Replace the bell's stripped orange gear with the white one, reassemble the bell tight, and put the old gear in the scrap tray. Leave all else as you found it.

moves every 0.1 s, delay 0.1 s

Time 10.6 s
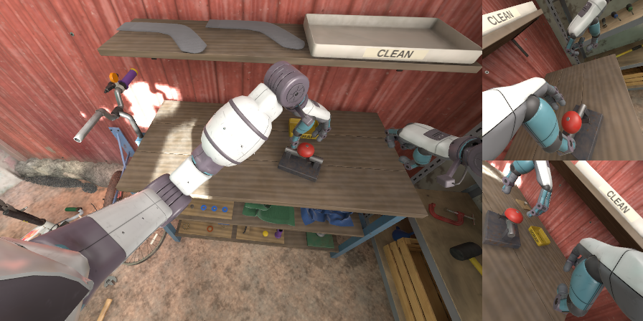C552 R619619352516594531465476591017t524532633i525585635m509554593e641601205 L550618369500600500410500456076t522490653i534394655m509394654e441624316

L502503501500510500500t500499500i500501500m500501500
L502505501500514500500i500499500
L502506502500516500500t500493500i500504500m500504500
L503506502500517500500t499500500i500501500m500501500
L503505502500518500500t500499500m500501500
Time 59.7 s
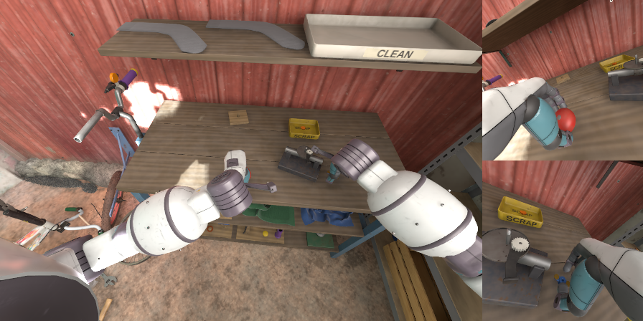C552 R582654354500600500567500575015t524533633i526584635m508554593e630607239 L496642350513595527517525405050t522478653i534408654m509407654e389635277

hold
Rt500503500i500496500
Rt500505500i500495500
Ri500495500
Ri501495500
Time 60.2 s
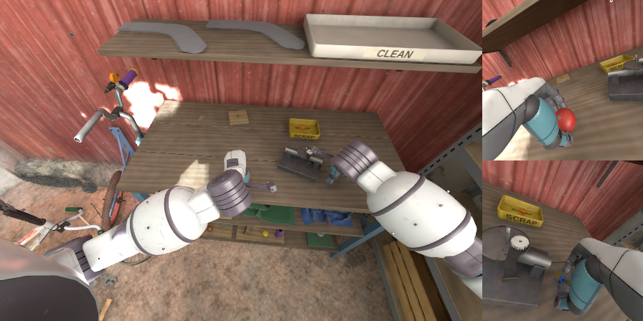C552 R583654354500600500567500574011t524536633i526581635m508554593e630608239 L496642350513595527517525405050t522478653i534408654m509407654e389636277

Ri501495500
Rt500501500i501495500
Rt500502500i500495500 Lt501474495i498512498
Rt500503500i500495500
Rt500504500i500495500
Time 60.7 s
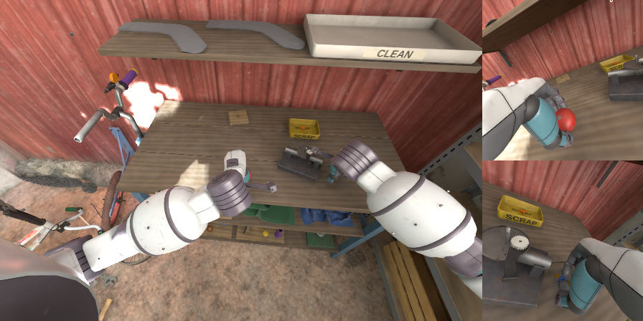C552 R583654354500600500567500575004t524539633i527573636m508554593e630607239 L496642350513595527517525405050t522478653i534408654m509407654e389635277

Rt500499500i500499500
Rt501502498i501498498m500500499
Rt501504498i501496497m500499496
hold
Rt500505498i500495498m500500496
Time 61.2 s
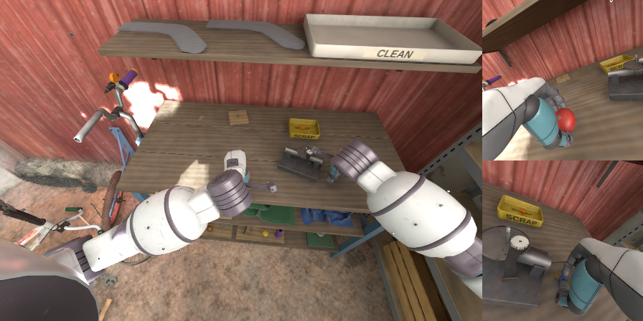C552 R583654354500600500567500575003t524540633i527571636m508554590e630607238 L496642350513595527517525405050t521478653i533408654m509407654e389635277

Rm500500496
Ri501495498m500500496
Rm500500496
hold
R500495500500499500500m500500496e504495501
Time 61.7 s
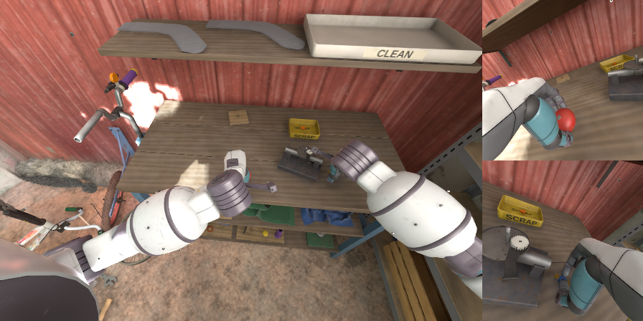C552 R583654354500600500567500575002t524540633i527571636m508554584e630607239 L496642350513595527517525405050t521478653i533408654m509407654e389635277

R500488500500497500500
R500475500500493500500m500500496
R499465500500490500500
R499451501500487500500m500501498e516476502
R496446502500486500500e516474506
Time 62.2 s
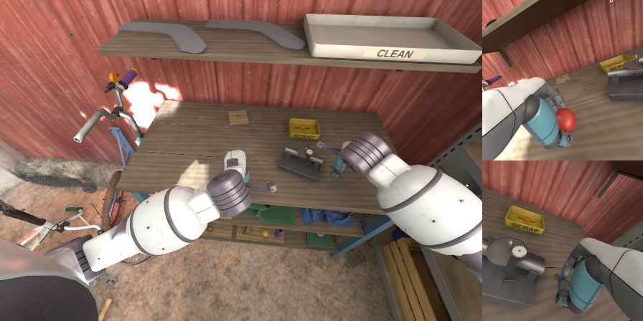C552 R582643355500600500559499581003t524540633i527571636m508554579e633603239 L496642350513595527517525405050t521478653i533408654m509407654e389636277

R483449508500487500500e506480518
R468461515499489501500e492492531
R455476522499493501500e479502542
R449490526e470509546
R451499524e468511542
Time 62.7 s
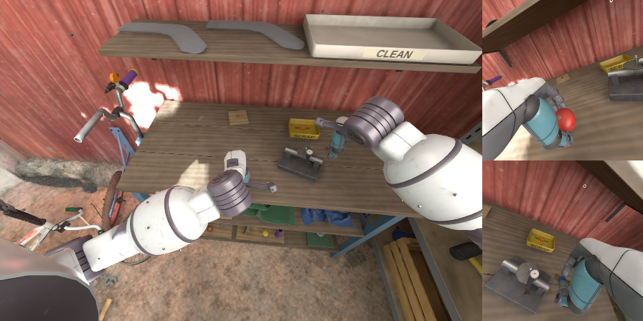C552 R569624361500600500543500590003t524540633i527571636m508555579e633596250 L496642350513595527517525405050t521478653i533408654m509407654e389635277

R460499520
R474502512
R486505506
R496504502
R499502501
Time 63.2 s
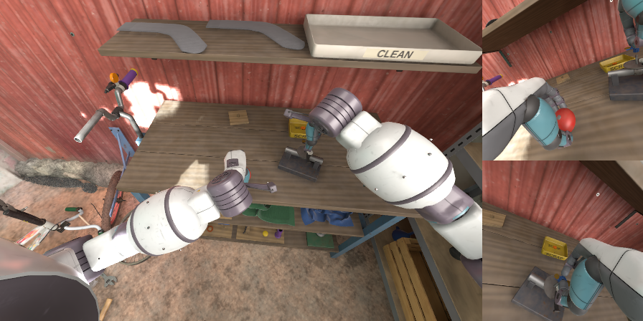C552 R555625369500600500543500590003t524540633i527571636m508555579e622600264 L496642350513595527517525405050t521478653i533408654m509407654e389636277

hold
hold
hold
R500501499i501496498m500501500
R500502499t501504498m500501501
R500504499m500500502
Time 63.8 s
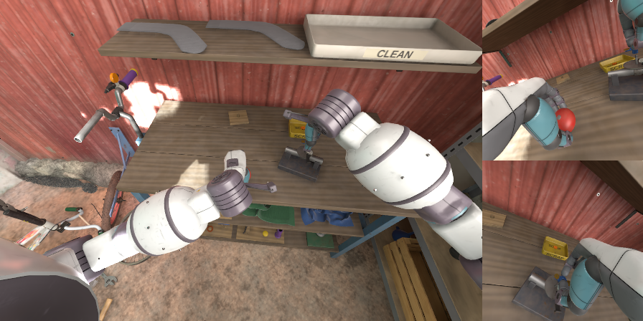C552 R554625369500600500543500590003t524540633i527571636m508555579e621601264 L496642350513595527517525405050t521478653i533408654m509407654e389635277

R500505500
R500506500t500504499i500497498m500499502
R500506500m500500502
R500506500t500503499
R500506500m500500502
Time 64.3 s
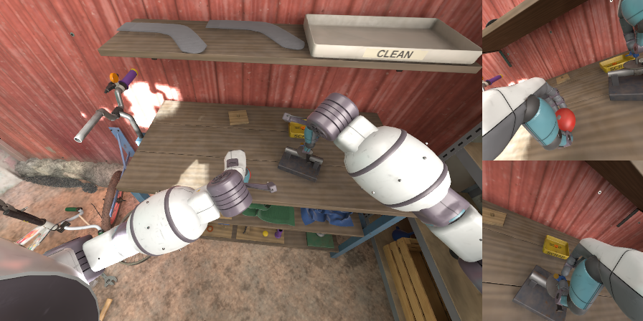C552 R554628368500600500543500590003t524540634i527571636m508555582e621602264 L496642350513595527517525405050t521478653i533408654m509407654e389635277

R500506500
R499506500
R499506500
R499505500
R500500500
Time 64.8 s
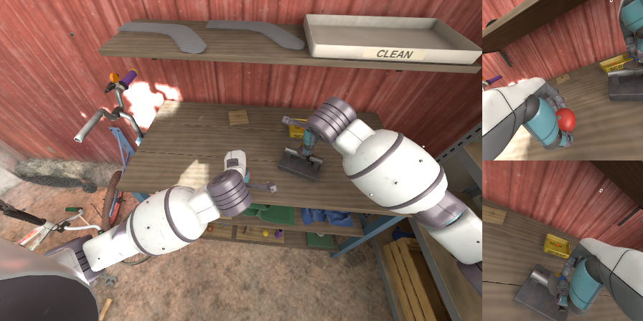C552 R554631369500600500543500590003t524540633i527571635m508555583e621603263 L496642350513595527517525405050t521478653i533408654m509407654e389636277

hold
hold
hold
hold
hold
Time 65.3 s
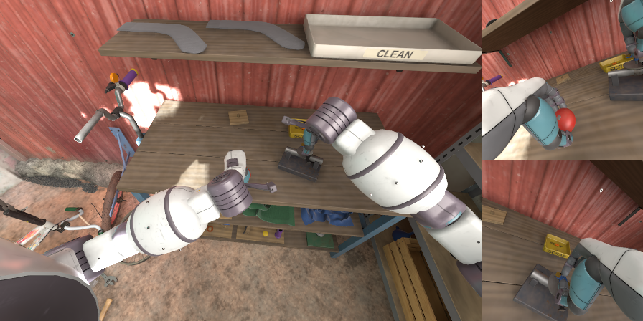C552 R554630368500600500543500590003t524540633i527571635m508555583e621603263 L496642350513595527517525405050t521478653i533408654m509407654e389636277

R499498500i500497499m500500501
R499497500
R499497501
Rm500500501
hold
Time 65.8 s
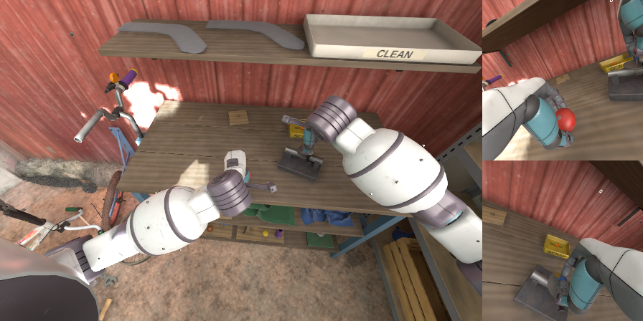C552 R554629369500600500543500590003t524540633i527571636m508555584e620603263 L496642350513595527517525405050t521478653i533408654m509407654e389635277

hold
R500501500
R500503500
R500505500
R500506500
R500505500
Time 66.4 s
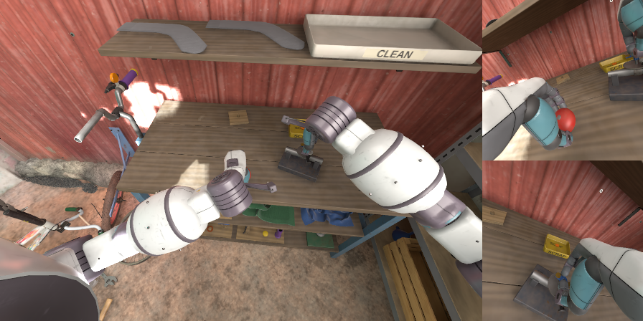C552 R554630369500600500543500590002t524540633i527571636m508555585e620603263 L496642350513595527517525405050t521478653i533408654m509407654e389636277

R499504500
R499504500
R499504500
hold
R500501500
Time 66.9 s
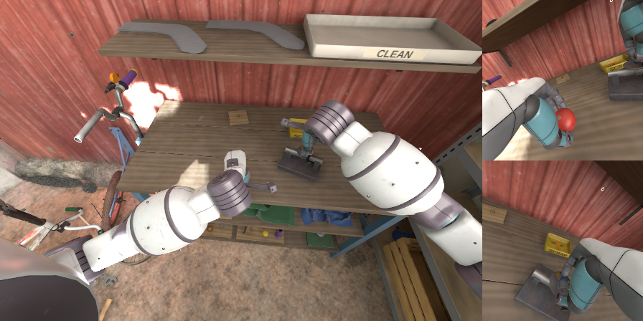C552 R554632369500600500543500590002t524540633i527571636m508555585e620604262 L496642350513595527517525405050t521478653i533408654m509407654e389636277

hold
hold
Rt500501499i500499499
Rt501500500i500499500
Rt500499500i500501500
hold
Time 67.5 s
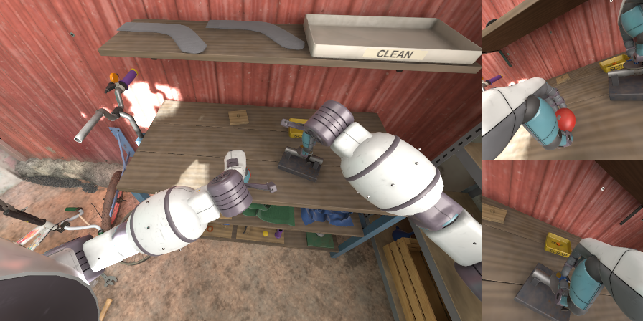C552 R554633369500600500543500590003t524540633i527571636m508555585e620604262 L496642350513595527517525405050t521478653i533408654m509407654e389635277

Rt500498500i500502500
Rt500496500i499507500m500500503
hold
Rt500498500m500500506
Rt500501500m500500505
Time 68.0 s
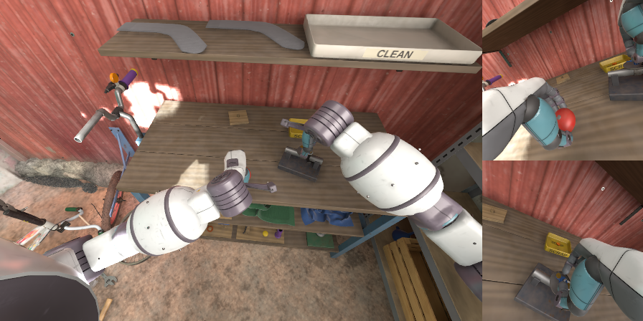C552 R554633369500600500543500590010t524536633i526578636m508555588e620604262 L496642350513595527517525405050t521478653i533408654m509407654e389635277

Rm500500503
R500497500m500500502 L502498500
R500493500 L505494501499502501500
R503485499501499499500 L511486504499504501500
R508477498501497499500 L517478506498506502500
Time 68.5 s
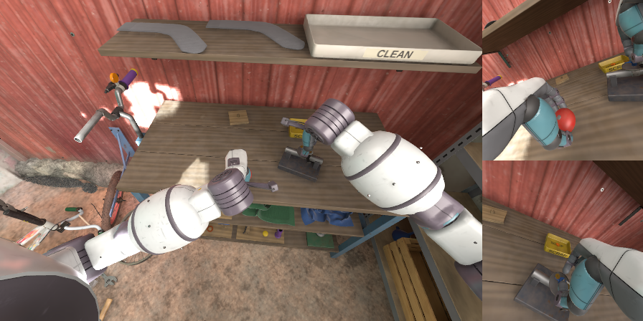C552 R554631369500600500543500590009t524537633i526579636m508554592e620604263 L497641350513596526516524404050t521478653i533408654m509407654e390636278

R520477495502493498500e521483489 L527470509497509503500e527497534
R537484491504488496500e534479472 L535464511496512504500e536493544
R550493488505484494500e542477456 L543465515495514505500e543490548
R555496486505482494500e543476448 L549470517494516506500e548488547
R555496486506482494500e541473446 L554479519494518506500e548486544
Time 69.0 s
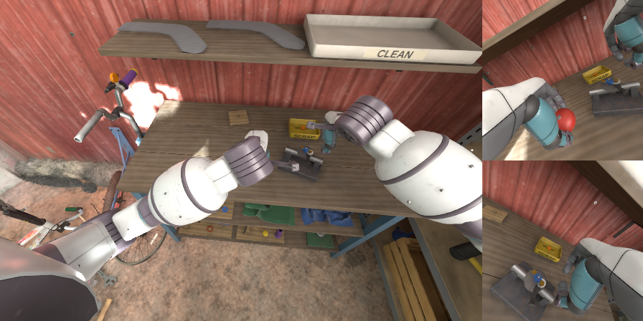C552 R569623365507600506526492596009t524537633i526579636m508554592e632596254 L513626355511598518496518402050t521478653i533408654m509407654e404633294

R554496486506482494500e538471444 L555488521494519506500e546485539
R554496486506481494500e534468444 L556495521494519505500e545484535
R554495486506481494500e530465445 L556497522494518505500e545482531
R555496486506481494500 L552500520494516505500e541482526
R555495486506482494500 L545502517495514504500
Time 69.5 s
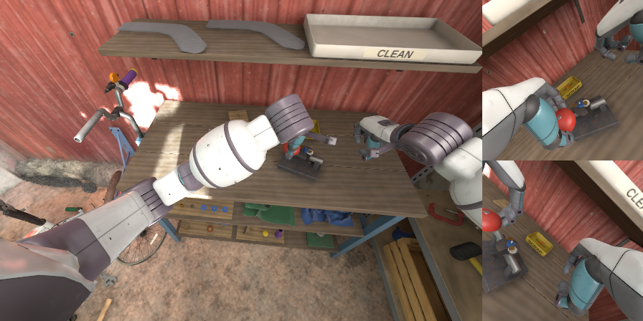C552 R596620359514597519493482598009t524537633i526579636m508554592e649581227 L540621365503600505464505407050t521478653i533408654m509407654e428625314

R551496487505483494500 L534505512497510502500
R543497489505486495500 L522506508498506501500
R533497492504489497500 L512504505499503500500
R522498495502493498500
R512499498501496499500
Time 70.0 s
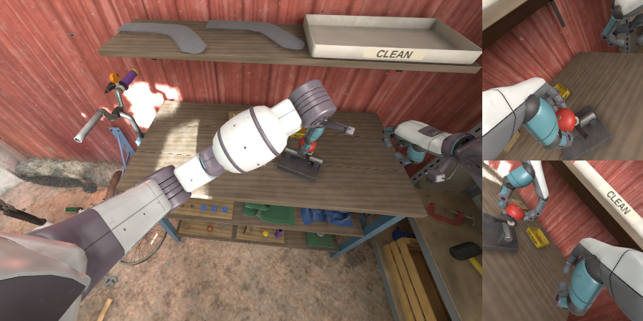C552 R617619354516594530468476592009t524537633i526579636m508554592e657566208 L553623370499600500452499412050t521478653i533408654m509407654e441620321

R504500499
hold
R500500500
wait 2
L500501500
L500502500
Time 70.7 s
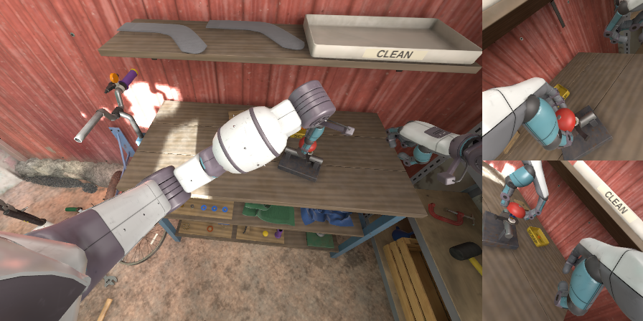C552 R620618354516594531466476591009t524537633i526579636m508554592e657564206 L553623370500600500452500412050t521478653i533408654m509407654e441620320

L500504500
L500504500
L500505500
L500505500
L500506499
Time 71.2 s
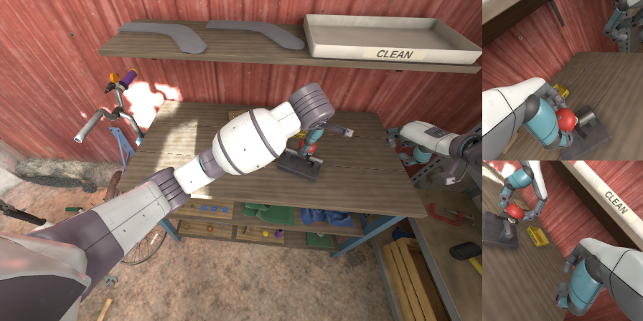C552 R620618354516594531466476591009t524537633i526579636m508554592e657564206 L553625370500600500452500412050t521478653i533408654m509407654e441621320

L500506500
L500506500
L500505500
L500505500
L500506500
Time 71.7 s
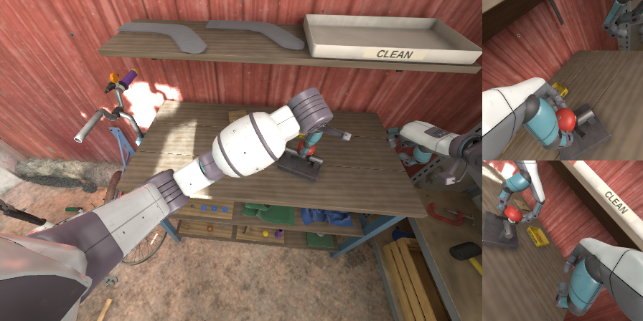C552 R620619354516594531466476591009t524537633i526579636m508554592e657564206 L553628369500600500452500412050t521478653i533408654m509407654e440622319

L500506500
L500504499
L500503500
L500503500
hold
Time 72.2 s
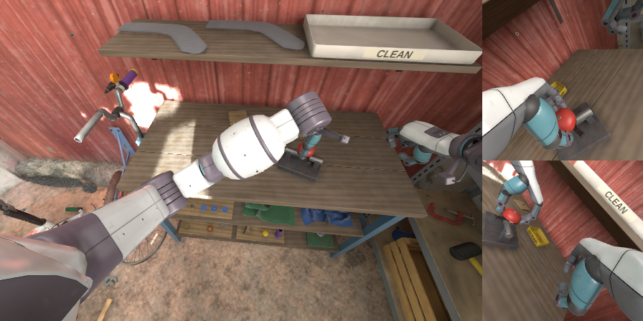C552 R620619354516594531466476591009t524537633i526579636m508554592e657564206 L553630369500600500452500412050t521478653i533408654m509407654e440623318

hold
hold
L500502500500511500500
L500502500500524500500
L499502500500538500500t503474495i500512498m499512497e471484516
L499502500499547500500
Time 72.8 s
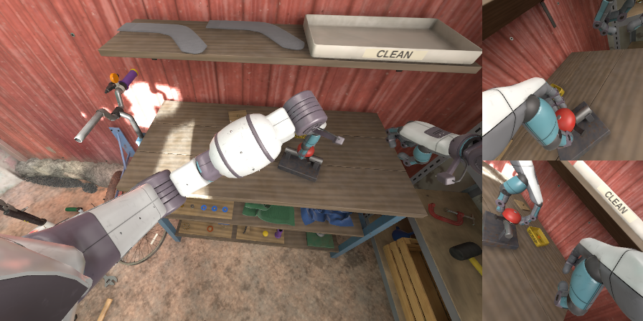C552 R619619354516594531466476591009t524537633i526579636m508554592e657564206 L553630369499600501440500420050t521478653i533408654m509407654e436622319

L499502500499552500500
L500502500498552499500
L500502500498544499500
L500501500498534499500
L500501500499520499500
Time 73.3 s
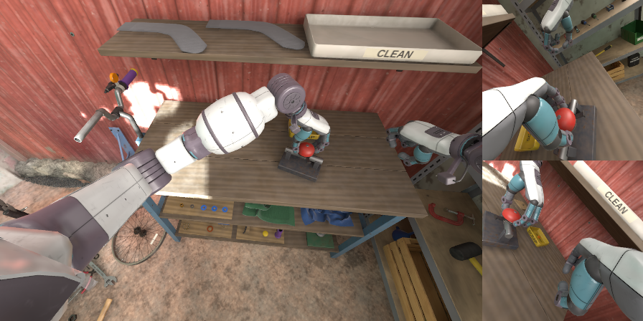C552 R620618353516594531466476591009t524537633i526579636m508554592e657564206 L553630369499600501401500488050t522478653i534408654m508407654e428610329

hold
hold
hold
L500502500499501501500t501487498i499506499m500506499
Lt501500500i500501500m500501500
